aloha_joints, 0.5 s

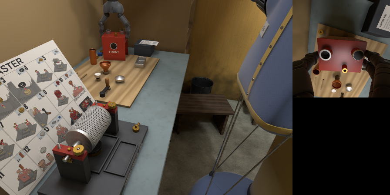R joints 126 47 -135 94 -72 22 -56, 799 -461 956, -1 0 -100, -99 -12 1, 125, tips 0 -74 178, 15 74 178, -15 73 178. Torso joints 606. Camera 420 673 1293, 13 -83 -55, -98 -18 3
[2.193, 0.821, -2.352, 1.635, -1.253, 0.388, -0.974, 0.82, 0.000, -0.074, 0.178, 0.015, 0.074, 0.178, -0.015, 0.073, 0.178, 0.606]

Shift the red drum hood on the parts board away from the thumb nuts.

[2.230, 0.830, -2.324, 1.705, -1.288, 0.391, -0.922, 0.73, 0.000, -0.042, 0.178, 0.015, 0.047, 0.180, -0.015, 0.046, 0.180, 0.607]
